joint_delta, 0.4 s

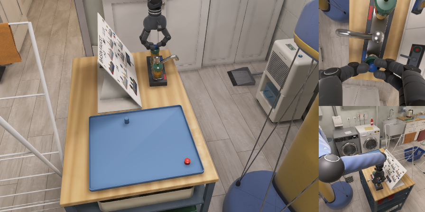R joints 90 88 -116 108 -65 -9 116, 492 -676 102, 0 0 -100, 99 -12 0, 10, tips 0 -18 158, 15 14 159, -15 15 159. Torso joints 918. Camera 881 475 837, -24 -68 -69, -94 34 0

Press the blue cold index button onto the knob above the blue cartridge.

R503504506506490500502490t500504499i500496498m500496499
